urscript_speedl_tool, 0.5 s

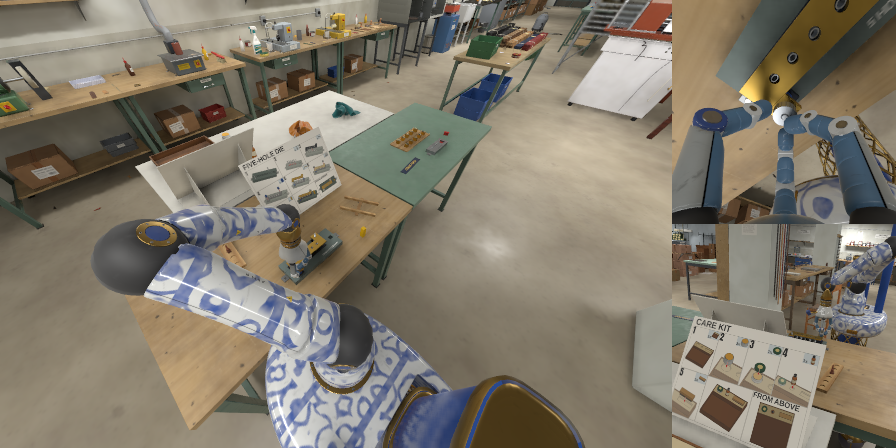R -134 689 394, -1 100 0, 86 0 -51, 19, tips 0 -22 146, 1 8 138, -18 13 147. Base. Camera 761, 0 76 65, 100 0 0

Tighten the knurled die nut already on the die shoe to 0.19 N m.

speedl(in_tool([0.000, 0.001, 0.000, 0.00, 0.00, 0.00]), a=5)
rq_move(161)
set_thumb([0.000, 0.002, 0.002])
set_index([0.043, 0.010, 0.003])
set_middle([-0.001, -0.003, 0.000])
set_base([0.000, 0.000, 0.000])
